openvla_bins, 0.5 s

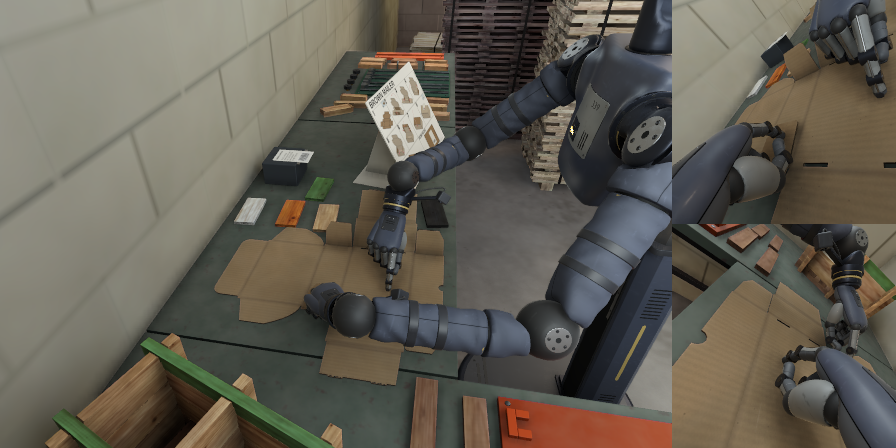R 130 109 1056, 1 86 52, -40 48 -78, 0, tips 33 78 95, 29 109 121, 6 40 64, -10 38 59, -22 37 55. L -10 199 947, -7 66 75, 38 71 -59, 0, tips 32 -78 94, 29 -111 121, 5 -40 64, -10 -38 59, -22 -38 54. Base. Camera 1528, -4 -82 -58

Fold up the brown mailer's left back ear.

128 128 128 128 128 128 0 128 128 128 128 128 128 128 128 128 128 128 128 128 128 128 122 113 88 128 128 128 0 128 128 128 128 129 128 128 128 128 128 128 128 128 128 128 128 128 128
